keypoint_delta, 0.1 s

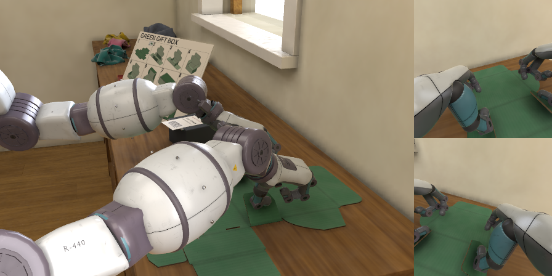R 160 501 848, -1 92 38, 96 -10 27, 29, tips 25 24 134, 25 92 135, 9 55 93. L 117 498 994, 21 93 -31, -94 10 -33, 29, tips 25 -24 134, 25 -92 135, 8 -55 93. Base. Camera 535, 0 38 93, 100 1 0

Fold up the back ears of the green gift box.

R498516508493498506502497508t500500500i500501500m500500501 L502517492509495492500496489t498499500i500499500m500500500 B500500500
